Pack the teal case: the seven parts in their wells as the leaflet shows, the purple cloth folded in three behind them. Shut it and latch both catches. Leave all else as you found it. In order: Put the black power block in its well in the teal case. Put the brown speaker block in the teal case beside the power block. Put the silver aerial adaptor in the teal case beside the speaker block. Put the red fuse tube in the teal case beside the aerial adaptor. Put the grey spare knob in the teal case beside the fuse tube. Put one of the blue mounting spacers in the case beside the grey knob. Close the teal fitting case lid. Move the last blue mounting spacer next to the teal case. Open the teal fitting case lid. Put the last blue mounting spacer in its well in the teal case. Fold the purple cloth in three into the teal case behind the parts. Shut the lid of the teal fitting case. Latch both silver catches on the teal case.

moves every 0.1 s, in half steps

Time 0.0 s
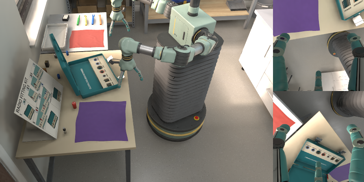C547 R470757644500600500544500410142t500418647i571541647m429541647e487717710 L492757519500600500456500590142t500582647i571459647m429459647e561705507

R503498500t500501500i499500500m501500500 L503498500t500499500i499501500m501501500
R507500514500504500500t500509500i492496500m508496500 L517500496500492500500t500491500i492505500m508505500
R512504535500510500500t500512500i490494500m510494500 L539504492500480500500t500488500i490506500m510506500
R521510567500522500500t500511500i491494500m509494500 L573508484500460500500t500489500i490505500m510505500
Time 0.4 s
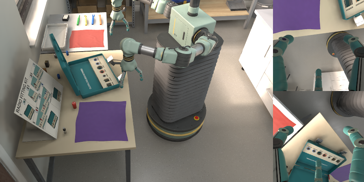C547 R471757647500600500541500409127t500428647i562536647m438536647e488718712 L495758518500600500450500587127t500572647i562464647m438464647e563705505

R530514599500532500500t500508499i491495499m509495499 L605514478500442500500t500492500i490505500m509505500
R538518627500540500500t500506500i491495500m509495500 L631518472500426500500t500494500i490505500m510505500
R541522643500546500500t500505500i491495500m509495500 L647522467500416500500t500495500i491506500m510506500
R543524650500548500500t500506500i490494500m510494500 L652524466500412500500t500495500i491506500m509506500
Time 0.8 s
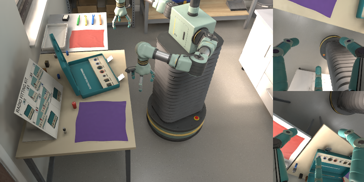C547 R477761668500600499519499402106t500436647i551530647m449530647e498722729 L516761513500600499419500558105t500564647i551471647m449471647e581709494

R543526650500548500500t500507500i490494500m510494500 L654526465501412499500t500493500i490506500m510506500
R543526650501548501500t500508500i490494500m510494500 L654524465501412499500t500492500i490506500m510506500
R543526650503548500500t500508500i490494500m510494500 L655524463501410499500t500491500i490506500m510506500
R543524650503550500500t500508500i490494500m510494500 L651524465501412499500t500492500i491505500m509505500
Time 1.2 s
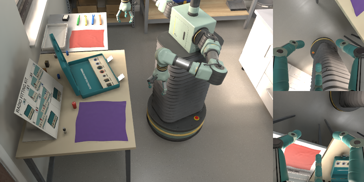C547 R484766694500600500490500401081t500446647i539523647m461523647e518729748 L542766507500600500400500509080t500554647i539478647m461478647e605716485

R542524652501550499500t500508500i496497500m504497500 L644524467501416499500t500492500i496502500m504502500
R542524646501548499500t500508500i496498500m504498500 L623520473501430499500t500492500i497502500m503502500
R538524641500544500500t500507500i499500500m501500500 L596514478500444500500t500497500
R533520620501538501500t500508499i486492497m514492497 L562508488500464500500t500491498i486508496m514508496
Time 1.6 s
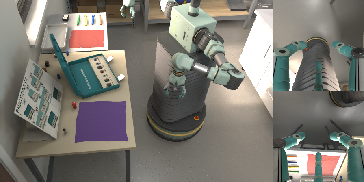C547 R491770719500600499463499407067t500456647i535520647m465520647e541734759 L562769503499600500405499469068t500546647i535480647m465480647e628723484

R526516595501530501500t500503500i499499500m501499500 Lt500496500i499500500m501500500
R516510560503520500500t500505499i495497499m505497499 L510500498t500495500
R509504529t500502500i505503501m495503501
hold
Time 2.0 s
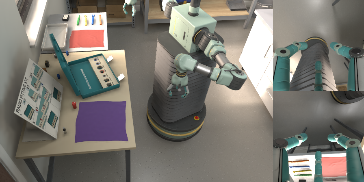C547 R493772729500600500452500412058t500461646i531518646m469518646e551735762 L565770502500600500406500465063t500540647i534480647m466480647e632724485

hold
hold
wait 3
R503496500 L504496501
R503494500
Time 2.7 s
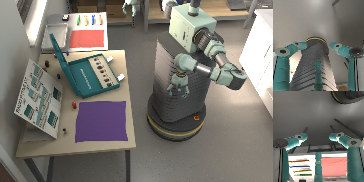C547 R493772729500600500452500412062t500461646i533519647m467519647e552735762 L565770502500600500406500465064t500540647i534480647m466480647e632724485

hold
R503496500
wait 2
B500500501
B503498507
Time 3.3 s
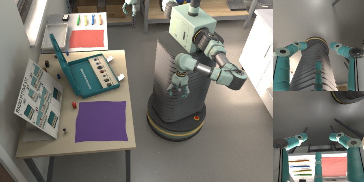C547 R493772729500600500453500412062t500461646i533519647m467519647e552735762 L565770502500600500406500465064t500540647i534480647m466480647e632724485

B508494519
B515489532
B520485544
B525482555
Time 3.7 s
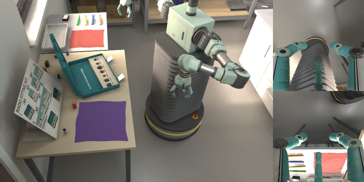C547 R483771723499600500458500409062t500461646i533519647m467519647e534735758 L569770501499600500409499459064t500540647i534480647m466480647e637724489

B529480565
B533478573
B536476578
B537475581
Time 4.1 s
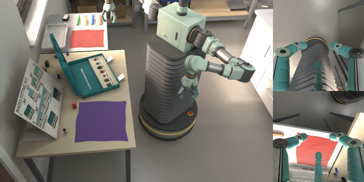C547 R448772697500600500479500402062t500461646i533519647m467519647e494735744 L579769499500600500420500440064t500540647i534480647m466480647e648724500

B538475582
B537476581
B535477578
B532478572
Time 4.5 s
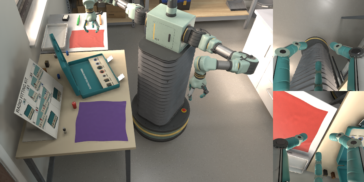C547 R418772661500600500501500400062t500461646i533519647m467519647e453735718 L591769498500600500435500424064t500540647i534480647m466480647e658724516

L506498500500500500500 B529480564
L504498501 B525483554
B519487543
B514490531
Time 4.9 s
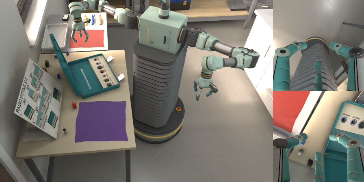C547 R402772633500600500517500402062t500461646i533519647m467519647e428735695 L599769499500600500448500414064t500540647i534480647m466480647e663724528

B508494518
hold
hold
hold
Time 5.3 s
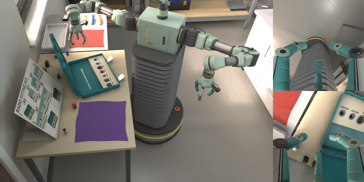C547 R400772627500600500521500402062t500461646i533519647m467519647e424735690 L601770500500600500451500413064t500540647i534480647m466480647e664724530

hold
hold
hold
hold
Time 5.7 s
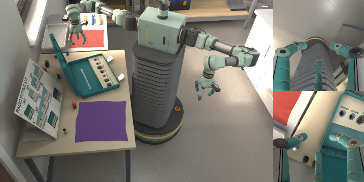C547 R400772627500600500521500402062t500461646i533519647m467519647e423735690 L601770500500600500451500413064t500540647i534480647m466480647e663724530

hold
R481502497507504501500
R457506491516510503500e472472462 L501498501e497500497
R421514484523516504500e458462439
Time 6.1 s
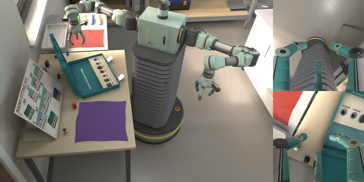C547 R397772627499600504519504402062t500461646i533519647m467519647e422733687 L601769500500600500451500413064t500540647i534480647m466480647e663724530

R394520481522520506500e455470431
R371526482507520507500e461486436
R359528487489516506500
R352528492472512505500
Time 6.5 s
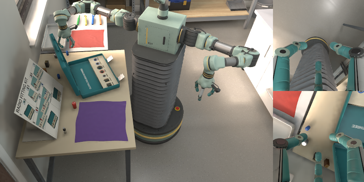C547 R377777624498599511507511401062t500461646i533519647m467519647e415730677 L601770500500600500451500413064t500540647i534480647m466480647e663724530

R352528489465508504500
R359524466472504502500
R372522440484502500500
R393524422499500499500
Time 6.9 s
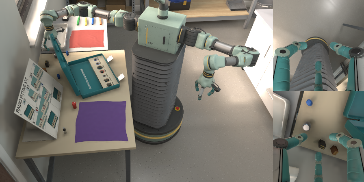C547 R356781620498600495504495400062t500461646i533519647m467519647e409732664 L601769500500600500451500413064t500540647i534480647m466480647e663724530

R416530417510498498500e458504327 Le500500500
R443536434511498499500
R469540459
R488534487
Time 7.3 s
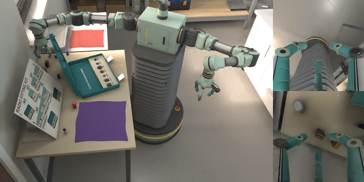C547 R341788607501600499504499400062t500461646i533519647m467519647e403733640 L601770500500600500451500413064t500540647i534480647m466480647e663724530

hold
R500504500
R501498499
hold
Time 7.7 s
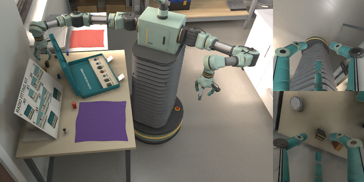C547 R340791606500600500504500400062t500461646i533519647m467519647e403734639 L601769500500600500451500413064t500540647i534480647m466480647e664724530

hold
hold
hold
R503494503
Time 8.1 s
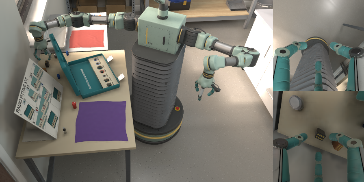C547 R340791606500600500504500400062t500461646i533519647m467519647e403734639 L601770500500600500451500413064t500540647i534480647m466480647e664724530

hold
hold
hold
R506518500501498499500t500504500i496498500m504498500
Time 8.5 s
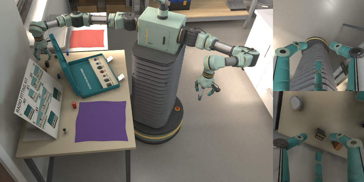C547 R340791606500600500504500400062t500461646i533519647m467519647e403734639 L601770500500600500451500413064t500540647i535480647m466480647e664724530

R507542498
R505560497t500504500
R504560498t500503500i496497499m504497499
R503540500t500509498i488493496m512493496
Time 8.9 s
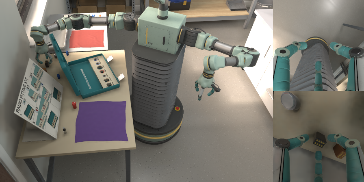C547 R341801606501600500505500400050t500466646i528516646m472516646e403737638 L601770500500600500451500413064t500540647i535480647m466480647e664724530

Rt500502500i497498499m503498499
Rt500498501i503502501m497502501
hold
hold
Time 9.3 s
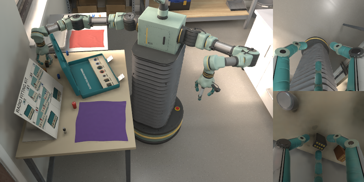C547 R341802606501600500505500400050t500466647i528516646m472516646e403739638 L601770500500600500451500413064t500540647i535480647m466480647e664724530

R501496501500500503500t500504500i497498501m503498501
Rt500505500
Rt500505500m504498500
Rt500505500i495497500m505497500
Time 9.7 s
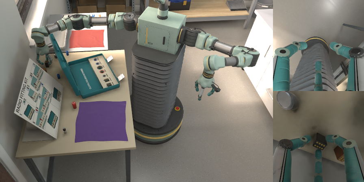C547 R341802606499600500505500400041t500471647i525514647m475514647e403738638 L601770500500600500451500413064t500540647i534480647m466480647e664724530

Rt500505500i495497500m505497500
Rt500505500i495497500m505497500
Rt500505500i495497500m505497500
Rt500505500i495497500m505497500
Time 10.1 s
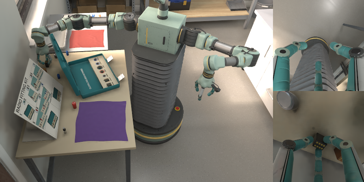C547 R341802606499600500505500400028t500478647i519511647m481511647e403738638 L601770500500600500451500413064t500540647i534480647m466480647e664724530

Rt500505500i495497500m505497500
Rt500505500m503499500
R504494501t500501500i497499499m503499499
R504476501t500506497i491495495m509495495
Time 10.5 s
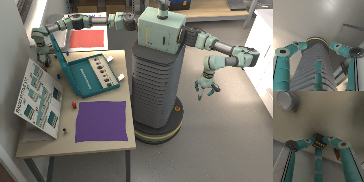C547 R341802606500600500505500400024t500480647i517510648m482510648e403738638 L601770500500600500451500413064t500540647i534480647m466480647e664724530

R501452501500498500500t500510494i485491491m515491491
R500424506500488500500t500513493i482490489m518490489
R499414510501474501500i482491490m517491490
R497446519500452503500t500512495m517492491
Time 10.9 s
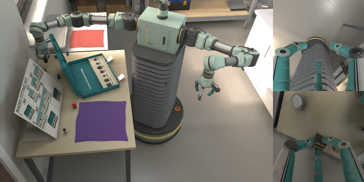C547 R340792606499600500511500401021t500482646i516508646m484508646e403734639 L601770500500600500451500413064t500540647i534480647m466480647e663724530

R494490524502432504500i483492491
R493524532503420503500
R495532533503414503500
R502524534503414503500
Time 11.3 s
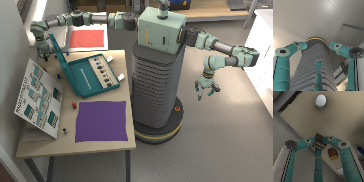C547 R339794611497600501557502418021t500482646i516508646m484509646e404734642 L601770500500600500451500413064t500540647i534480647m466480647e664724530

R512512535503414503500
R525496538501416501500
R535484542501416501500
R545470545500414500500
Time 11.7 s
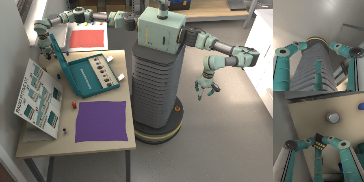C547 R343794618496600500589504455021t500482646i516508646m484509646e405734652 L601770500500600500451500413064t500540647i534480647m466480647e663724530

R555458546499414501500
R560448547497414500500
R562446547497416500500
R562444547497416500500
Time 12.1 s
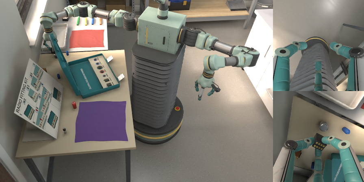C547 R351787625496600497600504498021t500482646i516508646m484509646e410732668 L601769500500600500451500413064t500540647i534480647m466480647e663724530

R562446547499414501500
R564446546499414501500e534490565
R565446544499414501500e535490560
R566450537499414501500e536490556
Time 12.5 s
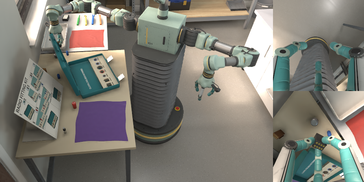C547 R363777633497600494585506552021t500482646i516508646m484509646e417730680 L601770500500600500451500413064t500540647i534480647m466480647e663724530

R568456526499414504500e534484549
R573464508499414504500e533488545
R579472489500414506500
R583478469498416506500
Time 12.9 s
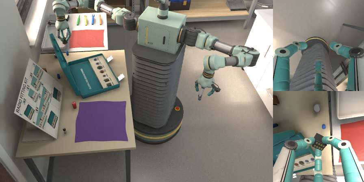C547 R373772634497600492554508584021t500482646i516508646m484509646e423728689 L601769500500600500451500413064t500540647i534480647m466480647e663724530

R588488455499416507500
R594496436499416507500
R597502423499414507500i482493491e491506489
R601508410499414507500e478508473
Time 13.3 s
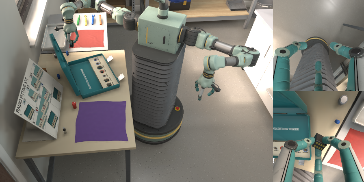C547 R391771623496599490500510600021t500482646i516509646m484509646e424727690 L601770500500600500451500413064t500540647i534480647m466480647e663724530

R603510404499414507500e469512462
R603512402501416508500e460510446
R603512402501416508500
R603512402499416510500
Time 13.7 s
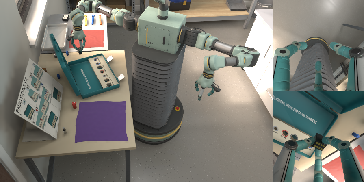C547 R408774606496599489452508587021t500482646i516509646m484509646e418728682 L601770500500600500451500413064t500540647i534480647m466480647e663724530

R603512402499416510500
R603512402499416510500
R603512402499416510500
R602512403499416510500m518493492
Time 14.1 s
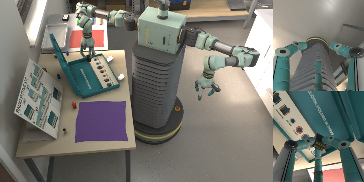C547 R425776588496599487415503553021t500482646i516509646m484509646e409731665 L601770500500600500451500413064t500540647i534480647m466480647e663724530

R602512403501416511500
R603510402501416511500e470516335 Le499500499
R603510402499416513500
R603510402499416513500
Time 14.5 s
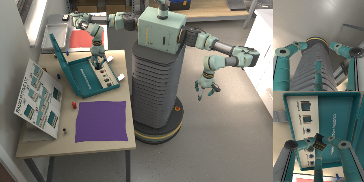C547 R443779571495599485400496506021t500483646i516509647m483509647e403734638 L601770500500600500451500413064t500540647i534480647m466480647e663724530

R600514405499418513500
R594528412501424511500
R580542424501434511500
R554554451499456507500
